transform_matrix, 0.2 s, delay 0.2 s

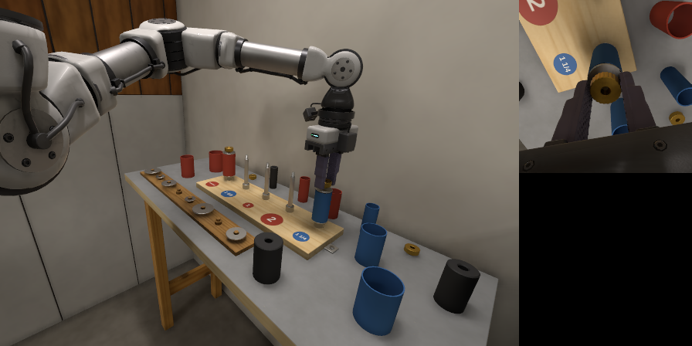R 641 -282 133, 1 0 -100, 88 -48 1, 29. Base. Camera 137 -335 327, 86 36 -35, 40 -92 4
matrix: 0.475 0.880 0.009 0.641 0.880 -0.475 0.005 -0.282 0.008 0.006 -1.000 0.133; gripper: 0.029
base: 0.000 0.000 0.000

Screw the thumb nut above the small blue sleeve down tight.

matrix: 0.635 0.773 0.010 0.641 0.773 -0.635 0.003 -0.282 0.008 0.006 -1.000 0.133; gripper: 0.021
